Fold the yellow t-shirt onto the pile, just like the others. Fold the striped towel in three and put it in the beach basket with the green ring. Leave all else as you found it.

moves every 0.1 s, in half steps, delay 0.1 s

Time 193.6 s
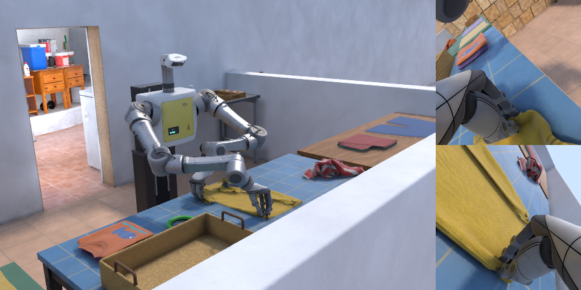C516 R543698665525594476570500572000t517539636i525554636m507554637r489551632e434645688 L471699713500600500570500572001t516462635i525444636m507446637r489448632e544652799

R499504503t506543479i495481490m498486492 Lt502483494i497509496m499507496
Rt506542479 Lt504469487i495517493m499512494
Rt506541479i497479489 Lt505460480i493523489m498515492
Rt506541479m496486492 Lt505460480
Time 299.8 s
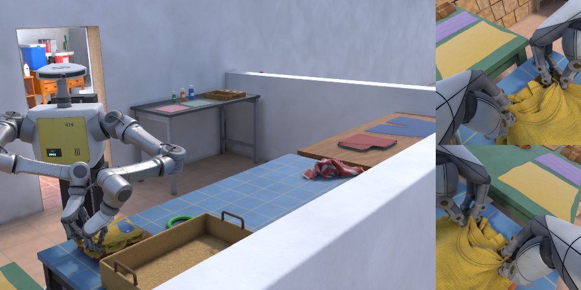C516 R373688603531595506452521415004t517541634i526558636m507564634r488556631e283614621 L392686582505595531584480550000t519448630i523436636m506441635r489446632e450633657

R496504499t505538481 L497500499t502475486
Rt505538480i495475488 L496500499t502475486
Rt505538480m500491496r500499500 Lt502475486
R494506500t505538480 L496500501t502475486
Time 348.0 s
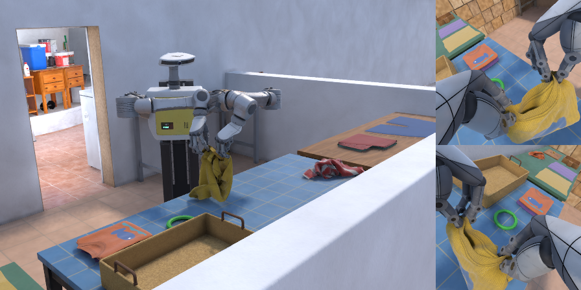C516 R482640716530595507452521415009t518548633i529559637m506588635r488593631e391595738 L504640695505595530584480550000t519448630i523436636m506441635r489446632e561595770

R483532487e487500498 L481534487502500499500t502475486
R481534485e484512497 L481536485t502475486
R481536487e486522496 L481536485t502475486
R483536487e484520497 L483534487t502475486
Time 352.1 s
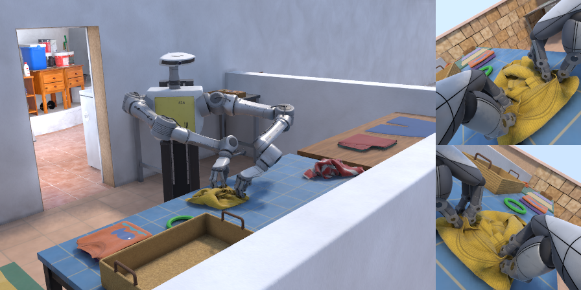C516 R499695733501597475452479415005t518548633i528560637m507577636r488582632e429624754 L521695713476597500584521550000t519448630i523436636m506441635r489446632e582622801

Rt495467500i495527496m500496499r500500499 Lt502475486
Rt496477498i496520497m500501499 Lt502475486
Ri497512498m500508500 Lt502475486
Rt499500500i501505501m500499500r500499500 Lt502475486
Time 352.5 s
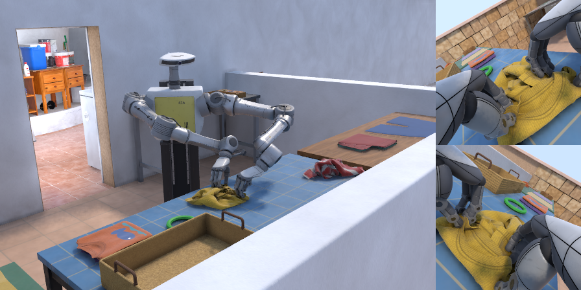C516 R499695733501597475452479415047t513514632i521586632m506568635r488577631e429624753 L521695713476597500584521550000t519448630i523436636m506441635r489446632e582622801

Rt502523499i503490502m500494499r500495500 Lt502475486
Rt504538494i502479500m500488497 Lt502475486
Rt504539490i501477498m500490496 Lt502475486
Rt502526491i500483497m500491497r500497500 Lt502475486
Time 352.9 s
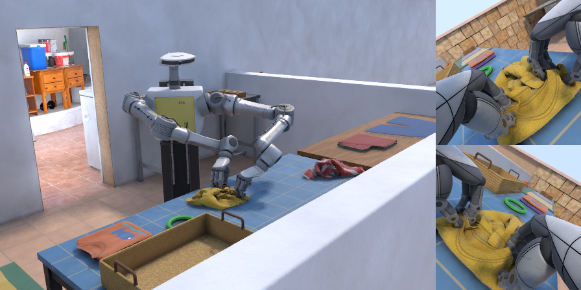C516 R499695733501597475452479415012t517539630i523574633m506562633r488573631e428624753 L521695713476597500584521550000t519448630i523436636m506441635r489446632e582622801

R498498501t499507498i500493499m500493499r500494500 Lt502475486
Rt498497502i500499501m499493500r500491500 Lt502475486
Rt497494503i500501501m499493500r500491500 Lt502475486
Rt498493503i500502501r500493500 Lt502475486
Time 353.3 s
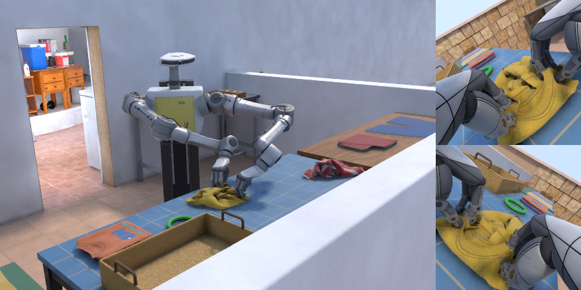C516 R499695733501597475452479415001t518545629i524566633m506559634r488565631e428624753 L521695713476597500584521550000t519448630i523436636m506441635r489446632e582622801

Rt498494503i501502501m500496500r500495500 Lt502475486
Rt498495502i501502501 Lt502475486
Rt499495502i501502501 Lt502475486
Rr500498500 Lt502475486
Rt499497501 Lt502475486
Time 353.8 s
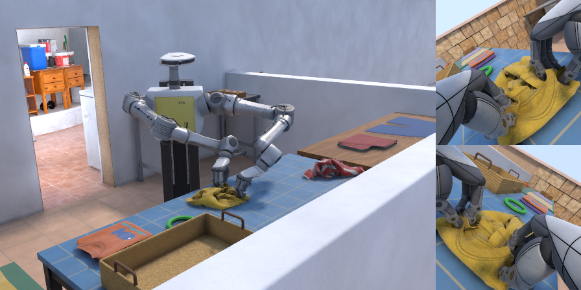C516 R499695733501597475452479415009t516537633i525569634m506555635r488559631e428624753 L521695713476597500584521550000t519448630i523436636m506441635r489446632e582622801

Lt502475486
Rt499498501 Lt502475486
Ri500501501 Lt502475486
Rm500499501 Lt502475486
Rr500499500 Lt502475486
R499500503i500499500m500498500 Lt502475486
R501500502t500501500r500498500 Lt502475486
Lt502475486
Lt502475486
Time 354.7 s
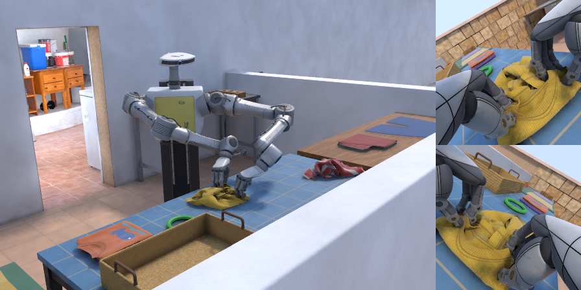C516 R500696733501597475452479415011t516534634i525569635m506553635r488556631e429624754 L521695713476597500584521550000t519448630i523436636m506441635r489446632e582622801

Lt502475486
Lt502475486
R499486503 Lt502475486
R499468503 Lt502475486
R496454501 Lt502475486
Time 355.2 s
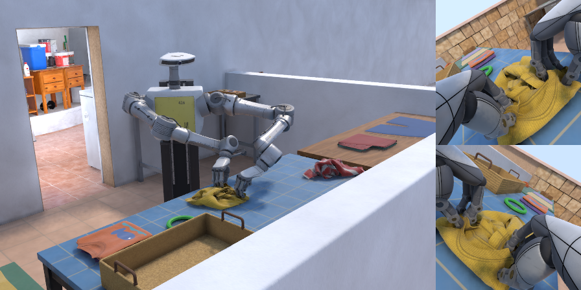C516 R500695733501597475452479415010t516534634i525569635m506553635r488555631e429624754 L521695713476597500584521550000t519448630i523436636m506441635r489446632e582622801

R496452501e500456494 Lt502475486
R491452497506500494500e491436486 Lt502475486
R481454494516500484500e464434472 L499498503t502475486
R474454490522500478500m500499500e435452462 Lt502475486
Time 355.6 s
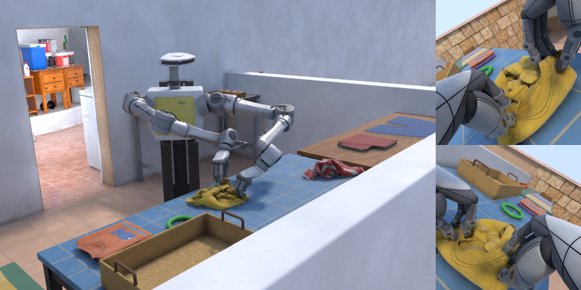C516 R499685733502597477452481414010t516534634i525569635m506553635r488555631e427615751 L521695713475597500584521550000t519448630i523436636m506441635r489446632e582622801

R471456488526500477500e424474461 Lt502475486e499504496
R472456490528500476500e423486464 Lt502475486
R472456490526500477500t500501500i500499500 Lt502475486
R472456490526500475500 Lt502475486
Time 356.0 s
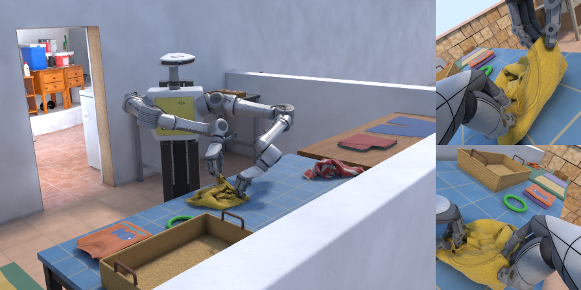C516 R495676731519598495451505413010t516534634i525569635m506553636r488555631e412608743 L521696713476597500584521550000t519448630i523436636m506441635r489446632e582622800

R472460490526500475500r500499500e423514477 Lt502475486
R479468492519500481500t500501500m500499500e444520484 Lt502475486
R489484497t500499500i500498500m501516501r500512500e477514495 Lt502475486
Rt499496500i500502500m500515500r501512500e500508500 Lt502475486
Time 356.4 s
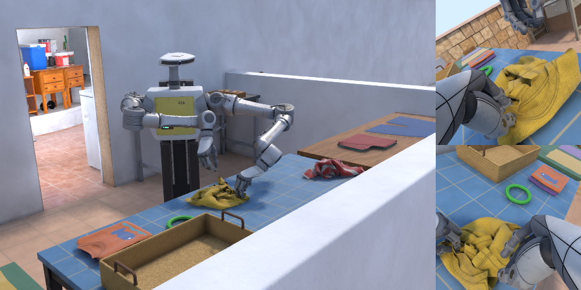C516 R490668730536593511454528416008t516535634i525568635m506552635r488555631e396609738 L521696713476597500584521550000t519448630i523436636m506441635r489446632e582622801

Rt499493500i500506500m500518500r501516500 Lt502475486
Rt498491500i500509500m500514500r500513500 Lt502475486
Rm500510500r500510500 Lt502475486
Lt502475486
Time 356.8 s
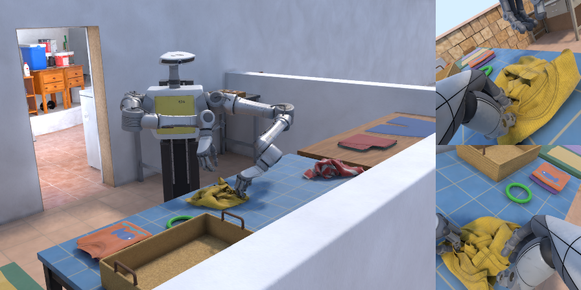C516 R490667730536593512454529416024t515530634i525571635m506569636r489569631e395610738 L521696713475597500584521550000t519448630i523436636m506441635r489446632e581621800

Rr500502500 Lt502475486
Lt502475486
Lt502475486
Lt502475486
Lt502475486
Lt502475486
R503508510497506503500 Lt502475486
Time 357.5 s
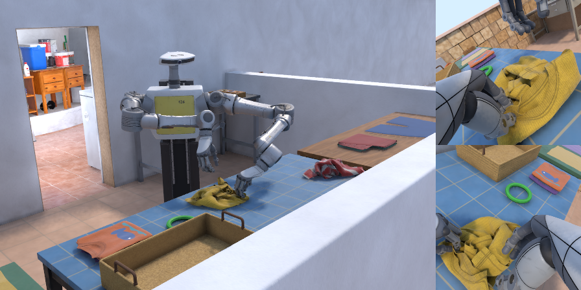C516 R490668730536593512454528416035t514525634i525576635m506577636r489577631e395610738 L521696713476597500584521550000t519448630i523436636m506441635r489446632e581621800

R513520521494514508500 Lt502475486
R520528529491520511500 Lt502475486
R523532531489524512500 Lt502475486
R523532531489524512500 Lt502475486
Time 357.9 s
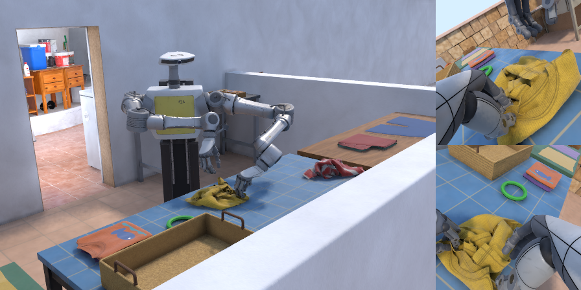C516 R492672733532595505445523420035t514525634i525576635m506577636r489577631e403611740 L521695713476597500584521550000t519448630i523436636m506441635r489446632e581621800

R520532529491522511500 Lt502475486
R514530523492516509500e552508523 Lt502475486
R506528511497508503500e530502514 Lt502475486
R499526503e514498506 Lt502475486
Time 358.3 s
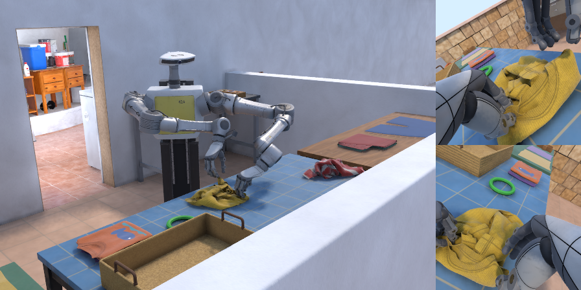C516 R497679738524597494432513428035t514525634i525576635m506577636r489577631e416614745 L521696713476597500584521550000t519448630i523436636m506441635r489446632e581621800

R496526501500500500500e512496505 Lt502475486
R497524503e508500504 Lt502475486
R499524503 Lt502475486
R499518503 Lt502475486
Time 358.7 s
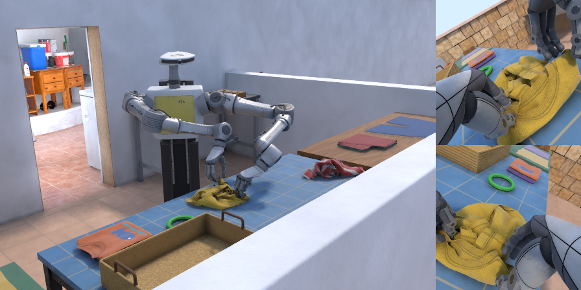C516 R497685738523597494431512429035t514525634i525576635m506577636r489577631e418613746 L521696713476597500584521550000t519448630i523436636m506441635r489446632e581621800

Lt502475486
Lt502475486
Lt502475486
Rt500501500m500499500 Lt502475486
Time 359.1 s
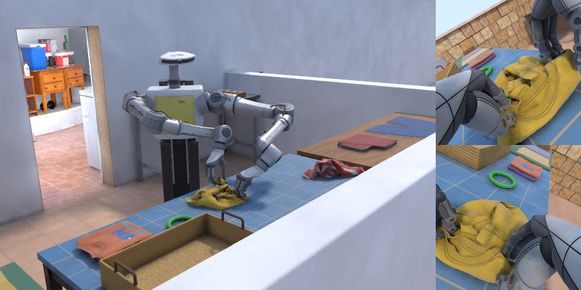C516 R497688738523597494431512429035t514525634i525576635m506577636r489577631e418615747 L521695713476597500584521550000t519448630i523436636m506441635r489446632e581621800

Rt501505500i500496500m500496500r500496500 Lt502475486
Rt501506500i500495500m500495500r500495500 Lt502475486
Rt501505500i500495500m500495500r500495500 Lt502475486
Rt501504500i500495500m500495500r500495500 Lt502475486
Rt501504500i500495500m500495500r500495500 Lt502475486
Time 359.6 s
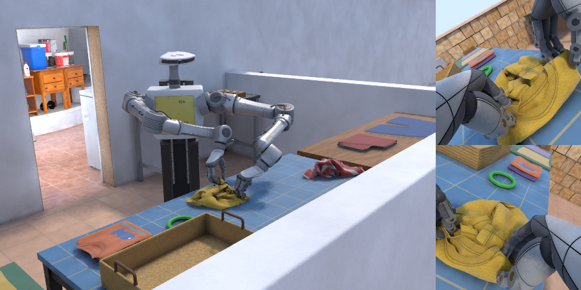C516 R497688738523597494431512429024t515531634i525571635m506572636r489572631e418615747 L521696713476597500584521550000t519448630i523436636m506441635r489446632e581621800

Rt501504500i500495500m500495500r500495500 Lt502475486
Rt501504500i500495500m500494500r500495500 Lt502475486
Rt501504500i500495500m500494500r500495500 Lt502475486
Rt501504500i500495500m500494500r500495500 Lt502475486
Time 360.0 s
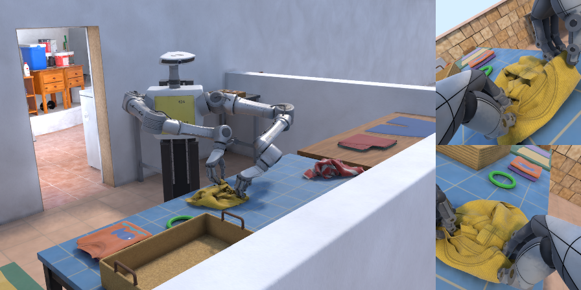C516 R497688738523597494431512429015t516535634i525566635m506566636r489566631e418615747 L521696713476597500584521550000t519448630i523436636m506441635r489446632e581621800

Rt501504500i500495500m500494500r500495500 Lt502475486
Rt501504500i500495500m500494500r500495500 Lt502475486
Rt501504500i500494500m500494500r500495500 Lt502475486
Rt501505500i500494500m500494499r500494500 Lt502475486
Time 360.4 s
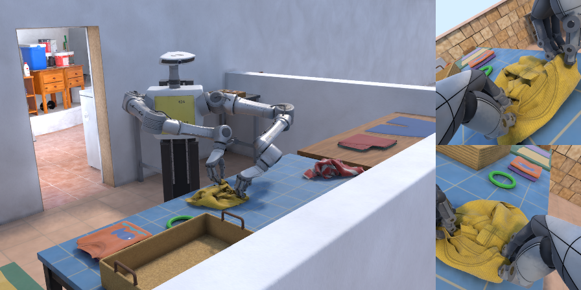C516 R497688738523597494431512429003t517539635i525559636m506558636r489559632e418615747 L521696713476597500584521550000t519448630i523436636m506441635r489446632e581621800

Rt501506500i500493499m500493499r500494500 Lt502475486
Rt501505499m500496498r500494500 Lt502475486
Rt502520493i497488496m500492496 Lt502475486
Rt504535485i494482492m499487493 Lt502475486
